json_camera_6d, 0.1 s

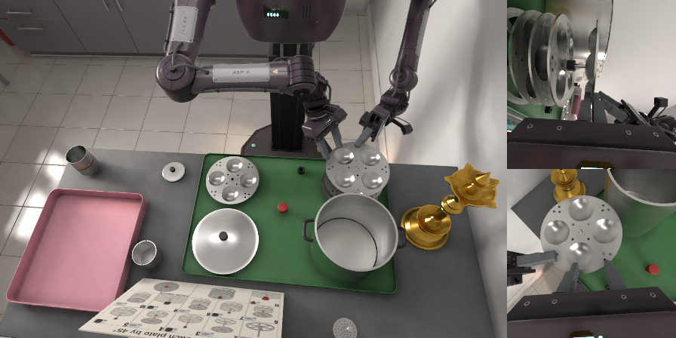R 228 -57 949, 41 72 56, -73 63 -28, 45. L 315 -74 989, -66 68 -32, -7 -48 -87, 2. Base. Camera 996, -7 -48 -88
{"right": {"position": [0.228, -0.057, 0.949], "rotation": [0.553, 0.298, -0.778, -0.728, 0.627, -0.277], "gripper": 0.045}, "left": {"position": [0.315, -0.074, 0.989], "rotation": [0.750, 0.551, -0.365, -0.075, -0.479, -0.875], "gripper": 0.002}, "base": [0.000, 0.000, 0.000]}

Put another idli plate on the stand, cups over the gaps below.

{"right": {"position": [0.190, -0.062, 0.982], "rotation": [0.487, 0.348, -0.801, -0.796, 0.555, -0.242], "gripper": 0.045}, "left": {"position": [0.316, -0.074, 0.990], "rotation": [0.749, 0.551, -0.368, -0.075, -0.482, -0.873], "gripper": 0.000}, "base": [0.000, 0.000, 0.000]}
